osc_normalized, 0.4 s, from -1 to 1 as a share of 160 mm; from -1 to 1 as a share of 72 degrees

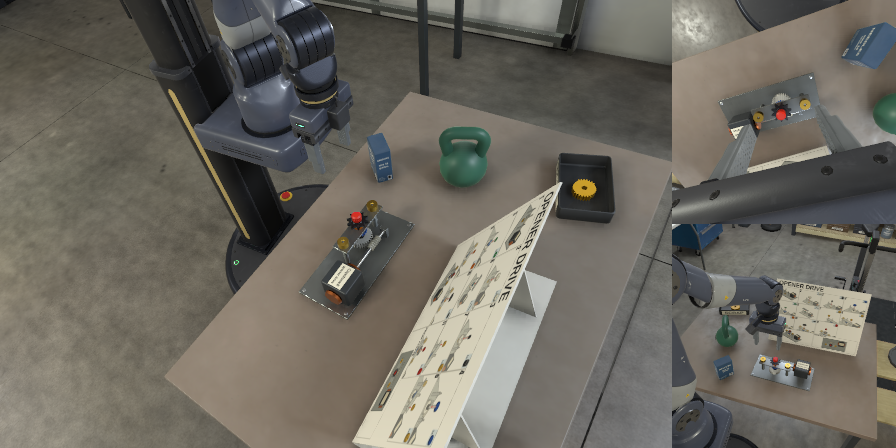R 357 -180 966, 0 0 -100, 10 99 0, 70. Base. Camera 754 -677 1541, -42 48 -77, 86 48 -17

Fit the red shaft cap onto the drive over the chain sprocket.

done
